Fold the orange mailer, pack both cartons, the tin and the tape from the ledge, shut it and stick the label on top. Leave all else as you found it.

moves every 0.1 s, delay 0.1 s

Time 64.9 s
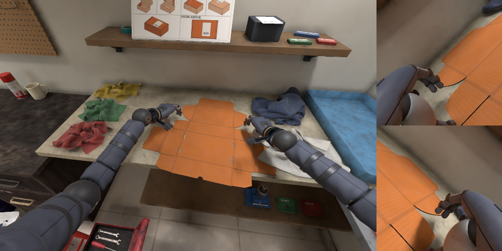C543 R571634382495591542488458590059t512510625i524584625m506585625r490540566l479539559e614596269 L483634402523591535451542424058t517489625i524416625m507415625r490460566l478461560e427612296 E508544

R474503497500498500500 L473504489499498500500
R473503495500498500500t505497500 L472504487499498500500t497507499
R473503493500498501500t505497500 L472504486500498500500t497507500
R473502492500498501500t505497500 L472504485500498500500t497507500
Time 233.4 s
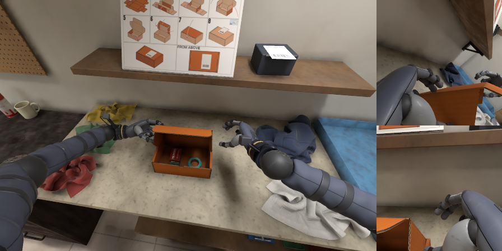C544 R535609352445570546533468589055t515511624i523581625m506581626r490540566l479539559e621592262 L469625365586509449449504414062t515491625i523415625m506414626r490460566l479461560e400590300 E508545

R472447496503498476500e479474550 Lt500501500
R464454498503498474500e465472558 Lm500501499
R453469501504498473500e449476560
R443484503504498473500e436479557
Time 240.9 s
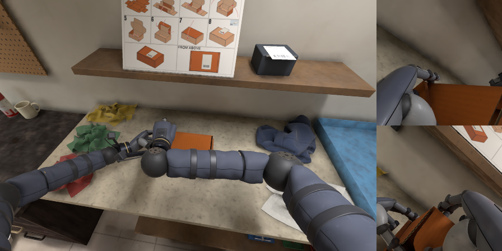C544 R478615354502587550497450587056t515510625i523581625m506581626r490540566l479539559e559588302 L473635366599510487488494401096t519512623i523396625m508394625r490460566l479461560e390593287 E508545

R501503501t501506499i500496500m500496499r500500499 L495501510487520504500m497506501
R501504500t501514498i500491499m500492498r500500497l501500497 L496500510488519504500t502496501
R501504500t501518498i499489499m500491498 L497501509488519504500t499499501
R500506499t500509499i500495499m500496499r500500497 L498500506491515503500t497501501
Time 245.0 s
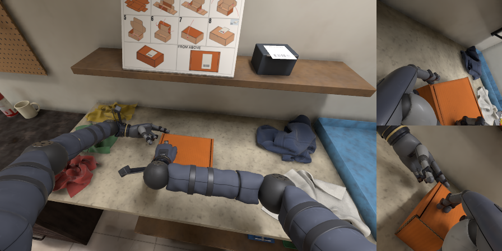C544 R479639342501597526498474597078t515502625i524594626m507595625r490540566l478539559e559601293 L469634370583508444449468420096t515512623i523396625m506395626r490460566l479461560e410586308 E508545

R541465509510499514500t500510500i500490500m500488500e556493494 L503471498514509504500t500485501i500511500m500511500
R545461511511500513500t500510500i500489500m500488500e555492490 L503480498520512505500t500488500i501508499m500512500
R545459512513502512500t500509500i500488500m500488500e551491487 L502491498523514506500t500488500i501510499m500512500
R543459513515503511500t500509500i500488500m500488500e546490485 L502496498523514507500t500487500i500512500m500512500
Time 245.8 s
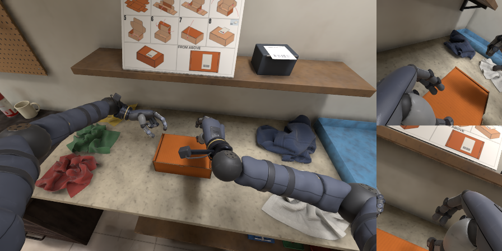C544 R514605353473576559514443581028t515526625i524568626m506569625r490540566l478539559e601594283 L470624368557554438426500432044t515481625i524424625m506422625r490460566l479461560e405573311 E508545

R544461509518504499500t500502500i500499500m500499500r499500500l501500500e530487480 L503497496523514507500t500498500i500503500m500505500r500500501l501500500
R544461507518505497500i500501500l500500501e528486480 L503498495524514507500t501489499i499507499m500507499r500500499l500500499
R545462504518505495500r500500501e527484479 L503499494524514506500t499504501i500499500m500499501r500500501l501500500
R546462503518506493500e526484478 L503498494523514506500i500499501m501500501l500500501
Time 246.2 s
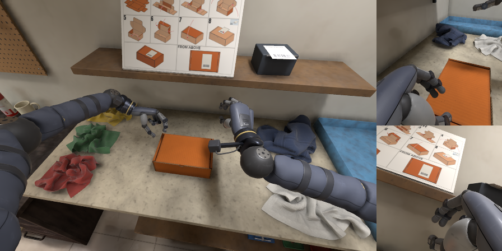C544 R533587357477557579518423561022t515528624i523565626m506566625r490540566l479539559e615588275 L470624367537580453413512453032t516475624i523429625m506428625r490460566l479461559e402568311 E508545

R546463502517506491500e523482478 L502499494523514507500t499505501l500500501
R546464502515507490500e522481478 L502499494523515507500m500501500
R546464502514508490500e519481479 L502500494523515507500
R543465502513508490500 L502500494522513506500
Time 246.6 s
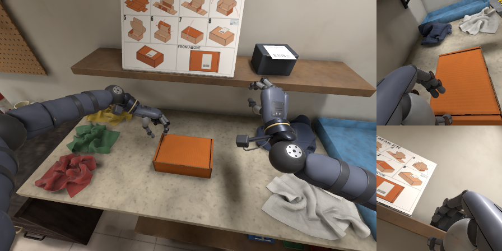C544 R555569359492537592511408538024t515527625i524566626m506566625r490540566l478539560e626580265 L471624365519596478403515479036t515478624i523427626m507428625r490460566l479461560e398563308 E508545

R540468503511508490500 L502500494521512506500
R533475510508506493500 L502500494519512505500
R526482518507503497500 L501501495516511504500
R516491522 L500501496514509504500
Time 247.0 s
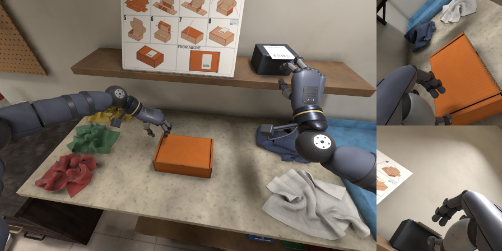C544 R573555362506521598501402521024t515527625i524566626m506566625r490540566l478539560e632574258 L471624364509599508400509503036t515478624i523428626m506428625r490460566l479461560e393560306 E508545

R507497522e495500511 L501501497512507504500
R501500515501500501500e496499510 L501500498508505502500
Re498499505
hold
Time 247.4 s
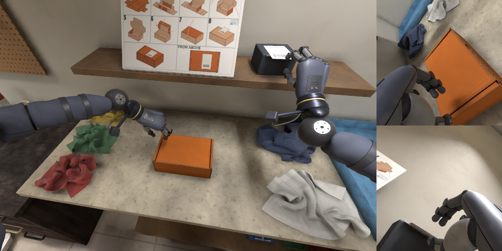C544 R577553370507517598501402517024t515527625i524566626m506566625r490540566l478539560e630573261 L471624363506597525401502515036t515478624i523428626m506428625r490460566l479461560e391559304 E508545

R500500499
hold
R501500510
R501500523
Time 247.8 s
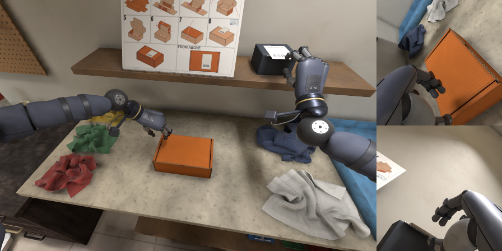C544 R577552370507517598502401517024t515527625i524566626m506566625r490540566l478539560e630573261 L471624363506597525401502515036t515478624i523428626m506428625r490460566l479461560e391559304 E508545

R502500527
R501500522
R501499513
hold
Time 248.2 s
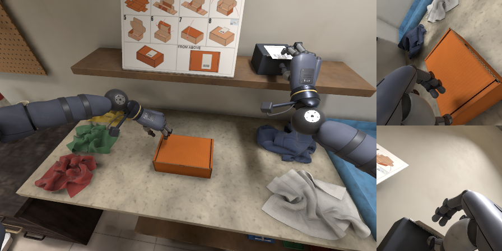C544 R578553381507517598502402517024t515527625i524566626m506566625r490540566l478539560e626575268 L471624363506597525401502515036t515478624i523428626m506428625r490460566l479461560e391559303 E508545

hold
R500500499t500503500i500498500m500499500
Rt500507500i500494500m500495500
hold
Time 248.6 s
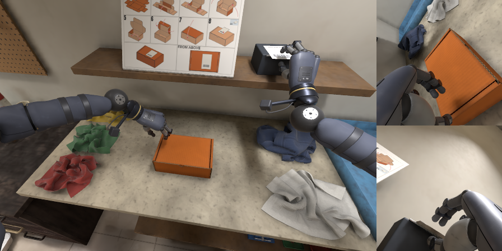C544 R578552382507517598502401517023t515528625i523566626m506566625r490540566l478539560e626575268 L471624363506597525401502515036t515478624i523428626m506428625r490460566l479461560e391559304 E508545

Rt500506500i500494500m500495500
Rt500505500i500494500m500495500
Rt500505500i500494500m500495500
Rt500505500i500494500m500495500
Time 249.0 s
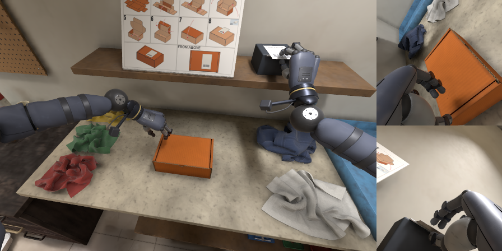C544 R578552382507517598502401517007t515536625i524557626m506559625r490540566l478539560e626575268 L471624363506597525401502515036t515478624i523428626m506428625r490460566l479461560e391559304 E508545

Rt500506500i500494500m500495500
Rm500495500
Rt500503499m500499500
Rt501509496i498494497m500498498r500500498l501500499
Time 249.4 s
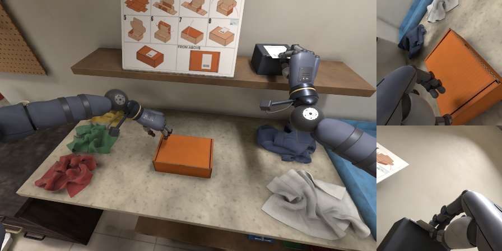C544 R578552381507517598502401517000t515540625i524553627m507554626r490540566l478539560e626575268 L471624363506597525401502515036t515478624i523428626m506428625r490460566l479461560e391559304 E508545

Rt501515494i498492497m499496497r500500497l501500497
Rt501517494i498492497m499495497r500500497
Rt501515494i498491496r500500497l501500497
R500494497r500500497
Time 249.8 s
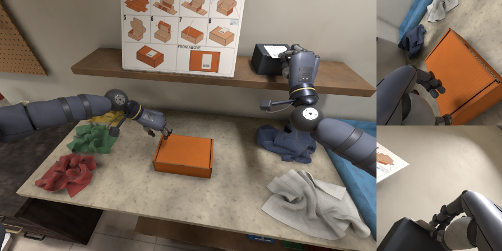C544 R578552382507517598502401517000t515542624i524553626m506553625r490540563l479539557e626575268 L471624363506597525401502515036t515478624i523428626m506428625r490460566l479461560e391559304 E508545

R499485492r500500497l500500498
R498475480r500500497l500500498
R498469469t502513495i497493497m500494497l500500498e513483485
R497473457r500501497l500501498e516480478
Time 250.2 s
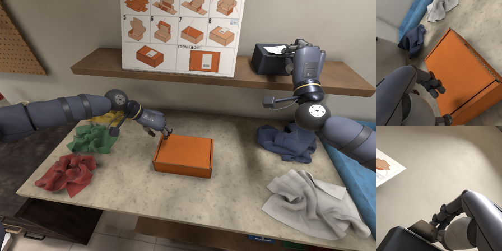C544 R577545376507517598502401517000t515542624i524551625m506554625r490540560l479539554e630570264 L471624363506597525401502515036t515478624i523428626m506428625r490460566l479461560e391559303 E508545

R493482448499500499500
R477492456496501500500
R457500474492502501500r499501498l500501498
R443504491490502501500e475503548 L499501501
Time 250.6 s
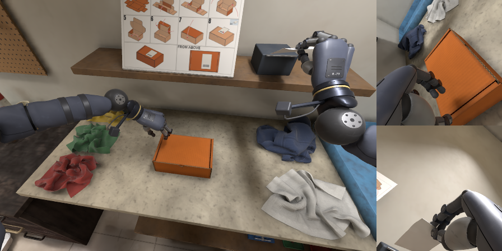C544 R573538358507520598502402519000t515542624i523552625m506554625r490541558l479540553e633566259 L471624363506597525401502515036t515478624i523428626m506428625r490460566l479461560e391559304 E508545

R438505502489502501500e463501560
R437505505488502501500r500502499l500501500e451501563
R438505504488502501500e445499559
R440506503489502501500e441497551
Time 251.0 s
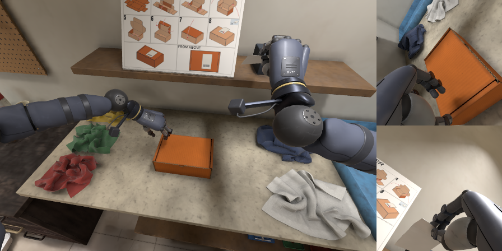C544 R547541356510536593504407535000t515542624i523552625m506554625r490542556l478542551e618567282 L471625363506597525401502515036t515478624i523428626m506428625r490460566l479461560e391559303 E508545

R441509503489502501500e437496543
R446520502491502501500e443503531
R454534500494501501500e454513518
R465546498496501501500e468523507
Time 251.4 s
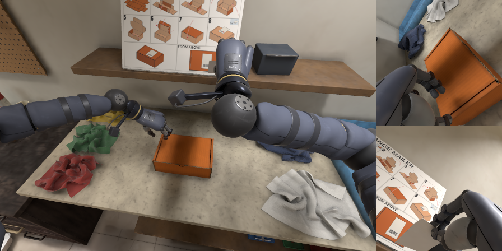C544 R521546357512550586507413550000t515542624i523552625m506554625r490543555l478542551e592567301 L471624363506597525401502515036t515478624i523428626m506428625r490460566l479461560e391559304 E508545

R476553495e479529499
R481557494e486530495
R482558494501499500500e487530493
R483558493504499500500e488530491
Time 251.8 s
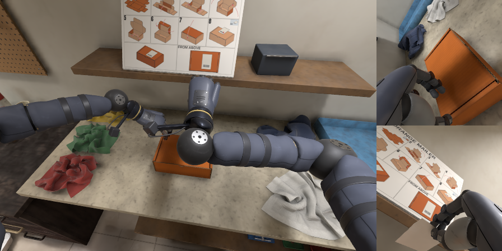C544 R508570355513553584508415552000t515542624i523552625m506554625r490543555l478542551e580579302 L471624363506597525401502515036t515478624i523428626m506428625r490460566l479461560e391559304 E508545

R486559491506500499500e489539484
R491558489508500499500e491550473
R495556487511500499500e494549469
R498549488511500498500e495540470
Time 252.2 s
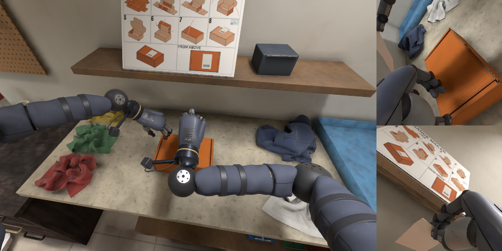C544 R502595352513545588507411545000t515542624i523552625m506554625r490543555l478542551e576596295 L471624363506597525401502515036t515478624i523428626m506428625r490460566l479461560e391559303 E508545

R498541490510500498500
R498533492508500499500
R499526494507500499500
R500516496e498509491
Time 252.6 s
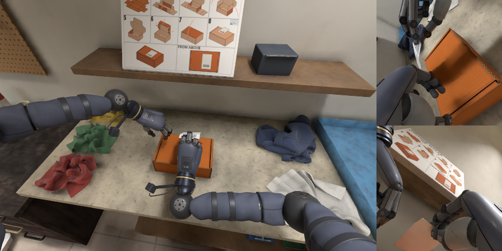C544 R501614347514531594505405531000t515542624i523552625m506554625r490543555l478542551e573609285 L471624363506597525401502515036t515478624i523428626m506428625r490460566l479461560e391559304 E508545

Re500505494
R501500500500500500500
hold
hold
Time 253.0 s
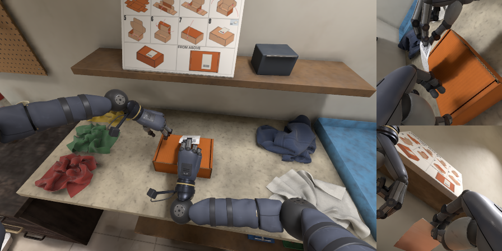C544 R501618346514527595504404527000t515542624i523552625m506554625r490543555l478542551e572612282 L471624363506597525401502515036t515478624i523428626m506428625r490460566l479461560e391559304 E508545

R500504500 L506501502
R500510499i499493498m499493497 L516502504
R500514498 L525503506
R500515498498500501500 L531503508
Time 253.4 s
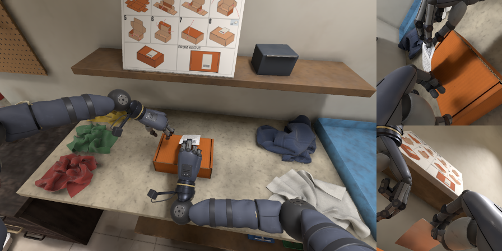C544 R501620346514528595504404527000t515542624i524552626m506554625r490543555l478542551e572613281 L475625364506597525401502515036t515478624i523428626m506428625r490460566l479461560e394559306 E508545

R500514498495500501500 L535503508
R500514497493500501500 L536503509
R500513497492500501500 L534505506
R500513497490500501500 L531508502
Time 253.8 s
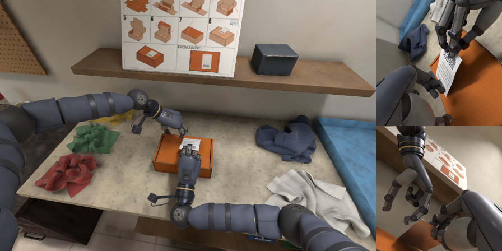C544 R501627345514534593505406533000t515542624i524552626m506553625r490543555l478542551e571615279 L489627367506597525401502515036t515478624i523428626m506428625r490460566l479461560e404561313 E508545

R500513498488500502500e503501498 L527510500501500500500
R499512499487500502500 L522512498
R499508500490500501500 L515513497
L509514498
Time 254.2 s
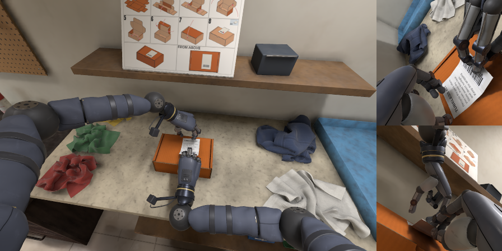C544 R501633344513550586507413549000t515542624i524552626m506553625r490543555l478542551e571616278 L501631368506597525401502515036t515478624i523428626m506428625r490460566l479461560e414563318 E508545

L505512499
L501510500
L499509500
Li501497500
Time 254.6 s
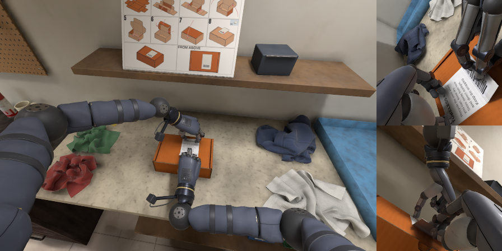C544 R501634344513553584508415552000t515542624i524552626m506553625r490543555l478542551e572616278 L505635368506596526401503515035t515478624i523430625m506428625r490460566l479461560e416565319 E508545

hold
hold
R500498500494500501500t501512496m500495497 L498508501496500502500i501496501
R500497500487500502500t500505499i499497499m500498499 L499508501493500502500
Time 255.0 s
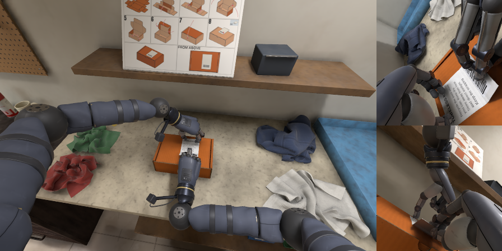C544 R501634344513554583508416553000t515542624i524552626m506553625r490543555l478542551e572616278 L504635368506597525401502515035t515478624i523429625m506428625r490460566l479461560e417565319 E508545

R501497500484500503500t500499500i500501500m500501500 L499508501492500502500t501501500
R501498500483500503500e504497504 L499508501492500502500i501496501
R500498501482499503500t500499499i500502500m500502500 L499508501492500502500
R500498501481499503500t499501499i500499500m499500500 L499507500491500502500t501502501i501496501
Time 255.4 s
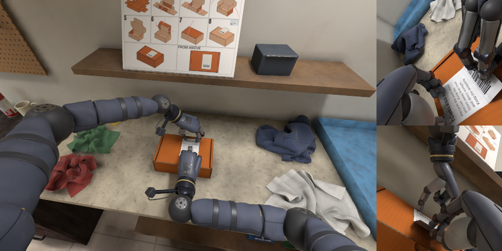C544 R501634344511570570511429570000t516540625i525553626m506554625r490543555l478542551e573615278 L504635368504599515401502514035t515478624i524429625m506428625r490460566l479461560e420566320 E508545

R500499501481500503500t499498500i500502500m500503500 L499507500491500502500
R500499501481500503500t499496500i500507499m500504500r500499501l500499501 L500507499492501501500t501503501
R500500502481500503500t499492500i500511499m501507500r500499502l500500503e496494507 L499507499
R500500502481500503500t499493500i499507499m500503501r500498506l501498505 L499507499498500500500t502503501i499501500
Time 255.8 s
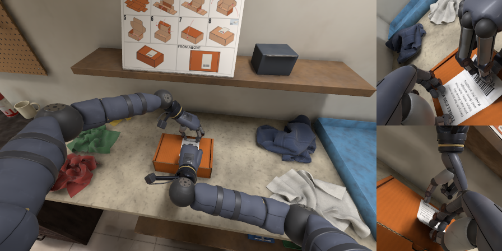C544 R501634344507588548513452587003t516538624i525556626m506557625r490543556l478542551e573614280 L504635368502600503401502514037t514478624i525425626m506428625r490460566l479461560e425567321 E508545

R499500502481500503500t499491500m500503501r500499504l500499503 L498507499i499502500
R499500501481500502500t499490500m500502500r500497504l501498503 Lt502502501i499502500
R499500500481499503500t499490500r500498504l501498503
R500502501481500503500t499497501i500501501m500503500
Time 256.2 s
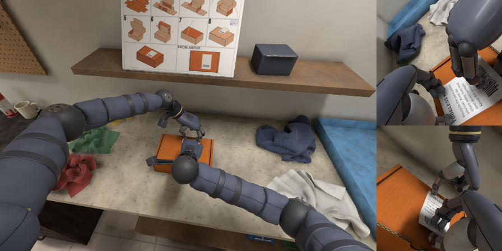C544 R501635344503598521514479597017t515530624i524563625m506562625r490541561l478540556e570612283 L505635368501600502401501514036t516478625i524427626m506428625r490460566l479461560e425567322 E508545

R501503503482500502500t500502500i500501500l500500502
R500502503483500502500t500501500i500503500m500504500r500501501e493493509 Lt501503500
R500501500489500502500r500501501
R499502497494500501500t500496500i500505500m500505500r500501501l501500501
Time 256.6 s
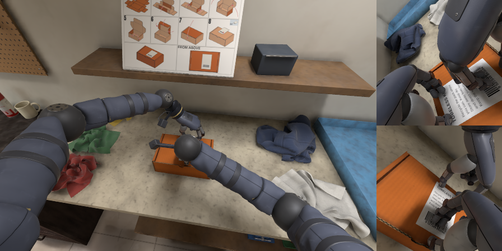C544 R501636343499600492515508599023t515528624i523565625m506566625r490540565l478539559e566609287 L505635368501600502401501514036t515478624i523427626m506428625r490460566l479461560e425567322 E508545

R499503497496500500500i500505500r500500501 Li500501499
R500503497497500500500t500496500i500506500m500504500r500500501
R500503497t500496500i500506500m500504500
R500503497t500495500i500507500m500504500 Lt501503501
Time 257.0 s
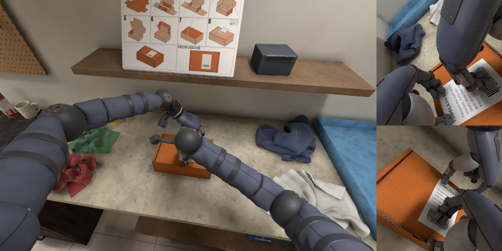C544 R500635342498599488514513598031t515524624i523571625m506570625r490540566l479539560e566609287 L505635368502600502401501514036t515479624i523428625m506428625r490460566l479461560e425567322 E508545

R500503497500500500500i501507500m500504500
R500503498m500503500
R500503499i501504501m500502500
Rm500502500
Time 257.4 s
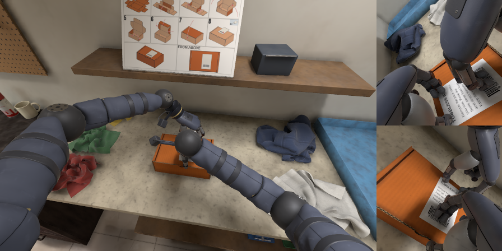C544 R500635340498599488514513598041t514519624i524577625m506575625r490540566l479539560e566610286 L505635368501600502401501514036t515478624i523428625m506428625r490460566l479461560e425567322 E508545

Ri500502501m500501500
R500504501
R500503500502500499500t501503500i500498500m500496500
R498496495510501498500t501504500i500496500m500495500
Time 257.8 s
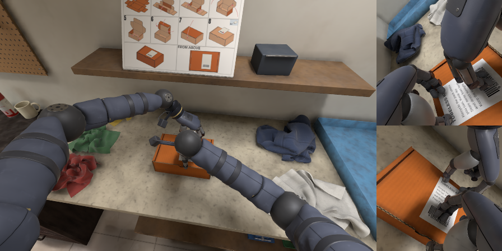C544 R500635340498599489514511598042t515520624i524577625m506575625r490540566l479539560e566610286 L505635368502600502401501514036t515478624i523428625m506428625r490460566l479461560e425567322 E508545

R497490488520501497500i500495500m500495500
R496493478527498496500t500503500i500495500m500495500
R496501470530496496500t500507500i500492500m500495500e518510484
R495507467530495497500t500508500i500495500m500495500e518510483 Lt500504501
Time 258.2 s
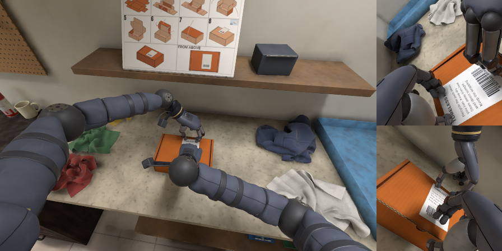C544 R499633333503598521513479597032t515524624i524571625m506569625r490540566l479539560e569613282 L505635368502600502401501514035t515478624i523428625m506428625r490460566l479461560e425567322 E508545

R496511471530494497500t500503500i500495500m500495500e515510483
R498520484531495498500t500503500i500495500m500496500e514508485 L497507498504501499500
R500527497530495499500t500503499i500497499m500498499l500500499 L497506498508501498500
R501529503527495499500t501517495i499492497m500493497r500500498l500500498 L497506498510500498500
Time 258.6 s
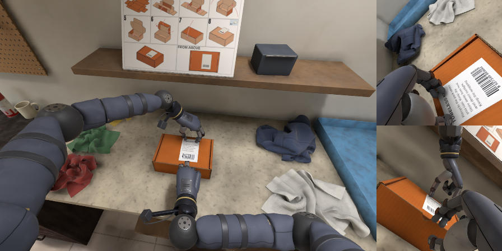C544 R498638325502577563504437577019t515530624i524564625m506563625r490540566l479539560e576617276 L504635368502600507401501515036t515478625i523428625m506428625r490460566l479461560e424567322 E508545

R502526505524495499500t500502500i500498500m500498500r499500500l500501500 L497506498510500498500
R502518508517496499500t501510497i499494499m500494498r500500498l500501499 L496506498510501498500
R501509512509498500500t499492503i501503502m500503502r500500501l500500501e497498504 L496506497509501498500i500499501
R501503509 L495506490506500498500
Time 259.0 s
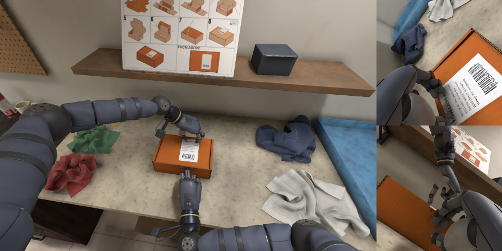C544 R498647328499554584499416554004t516540622i523558624m506558623r490540565l479540559e577619272 L504635367505597522401501516036t515479625i523428625m506428625r490460566l479461560e418565320 E508545

R500501504501500500500i501504501 L494506483i501499501
L494506479
L495506478499501501500
Rm500502500 L496506478t501500499
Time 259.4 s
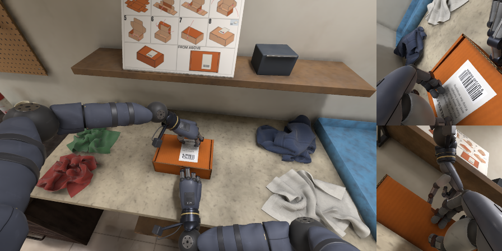C544 R499647330498552585499415552016t515531625i524562625m506562625r490540566l479539560e577618273 L503635361507596526401503516039t514482625i523428625m506428625r490460566l479461560e412564318 E508545

L496506478t501499499i502499500
L495506478t502498499
R501500501m500502501 L495506478t501498500
Rm500503501 L495505478t501496500i500501501m500502500r500500499
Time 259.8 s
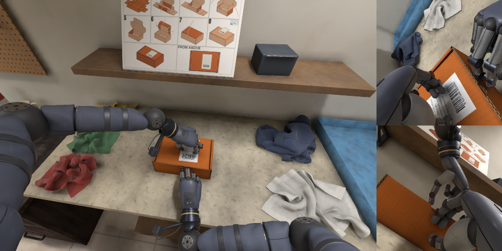C544 R499647330498553585499415553016t515531625i524563625m506562625r490540566l479539560e577618273 L502635351507596526401503516037t515480624i524429625m506428625r490460566l479461560e407561315 E508545

L495505479t500491499i500503500m500504499r500500497l500500498
L496505487t501487497i500505499m500506498l501500497
L497502495t499502500i501496500m500498500r500500501l501500500
L495488499l500500502e496488499
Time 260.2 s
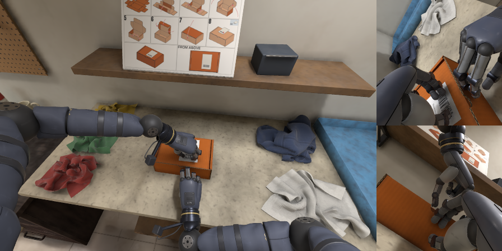C544 R499647330498553585499415553016t515531625i524563625m506562625r490540566l479539560e577618273 L501636345507596526401503516023t516470623i523432624m506432624r490460564l479461558e405560314 E508545

R501499499t500496500i500504500m501507501 L489471501t499510502i501491501m500493501e489481495
R504492488499500500500t500488500i500512500m501515501 L474465504t500510501i500491501m500492501
R510485478498499500500m500516500 L457470505i500494500
R524481480497498499500m500506500e533488496 L445480507m500496500
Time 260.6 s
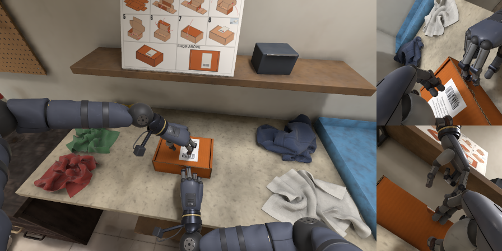C544 R500644326498554584499416554033t515524625i524570625m507574626r490540566l479539560e578618272 L492624346506596526401502516045t515482625i524422626m506423625r490460566l478461560e399554310 E508545

R538478489496497499500m499498500e546479498 L440488509t500502500
R546478495495496500500m500496500e552474495 L442493509
R546478496495497500500e552471492 L445494509
R543478495496497500500e547469489 L451493507
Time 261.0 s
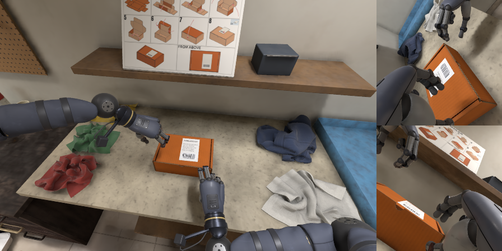C544 R519634321494560580495420560041t515519625i524574625m507575626r490540566l479539560e603607269 L463618350506596526401502516050t515485625i524420625m506421625r490460566l478461560e381554293 E508545

R539481495496497500500e543469487 L458494506
R532484496497498500500e535473486 L465496505
R525487498498498500500e526477487 L473497504
R514493499 L485498503
